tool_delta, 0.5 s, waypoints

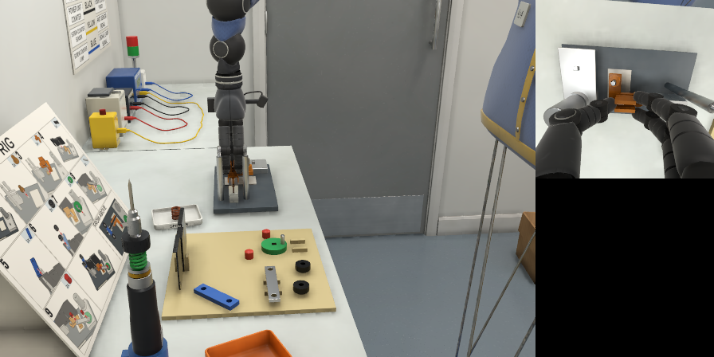R -87 449 1210, 1 100 0, 7 0 -100, 26, tips 0 -25 176, 15 23 178, -15 23 178. Camera 520, 0 38 93, 100 1 0

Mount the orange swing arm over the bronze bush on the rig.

R501501502499500501485t500515495i500488496m500489497
